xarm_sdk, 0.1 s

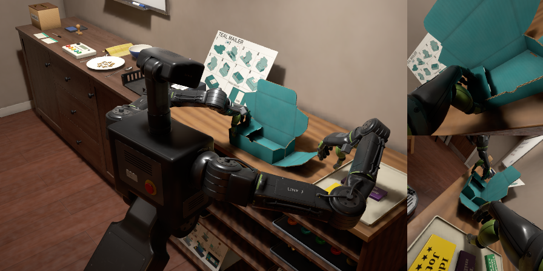R 489 -311 84, 13 15 -98, 14 97 17, 40, tips 15 20 124, 21 75 125, 4 75 125, -13 75 122, -28 77 109. L 494 68 68, 19 2 -98, -98 -3 -19, 70, tips 14 -7 125, 21 -85 126, 5 -97 124, -13 -89 121, -28 -88 109. Base. Camera -675 -811 878, 64 59 -50, 67 -74 -1
right.set_servo_cartesian([488.8, -311.4, 84.5, 170.1, 5.9, 170.5])
right.set_gripper_position(352)
right.move_thumb(15.3, 19.8, 124.1)
right.move_index(21.1, 74.6, 125.2)
right.move_middle(3.8, 74.6, 124.9)
right.move_ring(-12.6, 74.9, 121.7)
right.move_little(-27.8, 76.7, 108.9)
left.set_servo_cartesian([493.7, 67.7, 67.5, -169.0, 0.5, -87.9])
left.set_gripper_position(616)
left.move_thumb(14.2, -6.7, 125.0)
left.move_index(21.1, -85.5, 125.8)
left.move_middle(5.1, -97.0, 123.7)
left.move_ring(-12.7, -88.6, 121.2)
left.move_little(-27.7, -87.7, 109.0)
base.move(0.0, 0.0, 0.0)

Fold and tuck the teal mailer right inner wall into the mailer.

right.set_servo_cartesian([489.8, -305.2, 48.2, 171.3, 5.9, 170.7])
right.set_gripper_position(356)
right.move_thumb(15.4, 18.7, 124.2)
right.move_index(21.1, 75.0, 125.3)
right.move_middle(3.7, 74.3, 124.9)
right.move_ring(-12.6, 74.7, 121.7)
right.move_little(-27.7, 76.5, 108.9)
left.set_servo_cartesian([493.7, 70.7, 56.9, -171.5, 0.3, -87.5])
left.set_gripper_position(486)
left.move_thumb(15.3, -14.3, 125.0)
left.move_index(21.1, -85.3, 125.8)
left.move_middle(4.3, -90.0, 125.6)
left.move_ring(-12.4, -87.2, 121.3)
left.move_little(-27.8, -88.6, 108.9)
base.move(0.0, 0.1, 0.0)
